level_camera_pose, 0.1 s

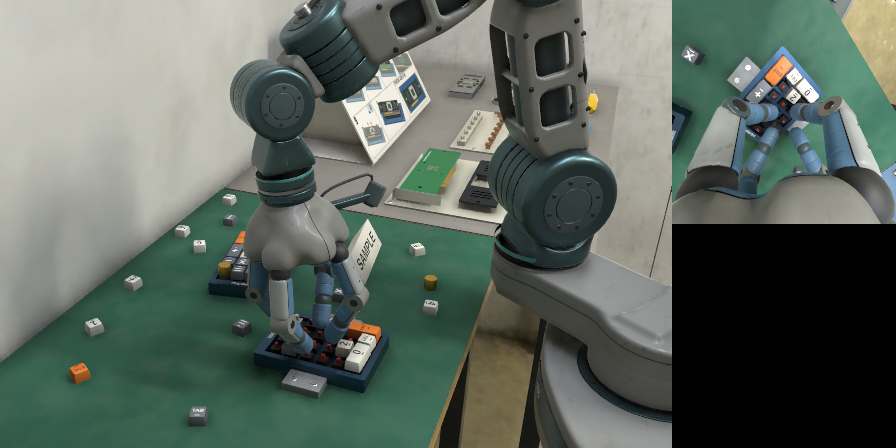R -21 476 670, 15 99 -6, -36 0 -93, 29, tips 0 -24 157, 24 0 156, 0 24 156, -24 0 156. Base. Camera 530, 1 46 89, 100 -1 0
R495619417515599494464500407029t500500500i500500500m500500500r500500500 B500500500

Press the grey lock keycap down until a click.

R501616422513599495465500406032t500499501i501500501m500501501r497500502
